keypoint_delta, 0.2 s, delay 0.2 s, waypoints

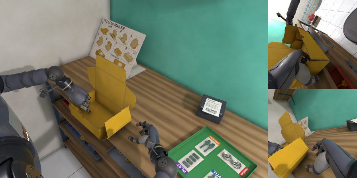R 41 615 501, -72 46 52, 48 -22 85, 33, tips 15 14 124, 15 80 125, 7 44 74, -10 41 66, -22 39 59. L -216 662 683, 24 90 35, -73 -7 68, 35, tips 14 -13 124, 13 -82 125, 6 -43 68, -10 -41 61, -21 -40 56. Base. Camera 1501, 4 61 79, 100 -6 0

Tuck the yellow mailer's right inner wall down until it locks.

R481487489548557498521521503t500498500i500503500m500500500r500500501l500500500 L504512500489498507497502502t501501501i502501501m500500502r500500501l500500501 B500500500
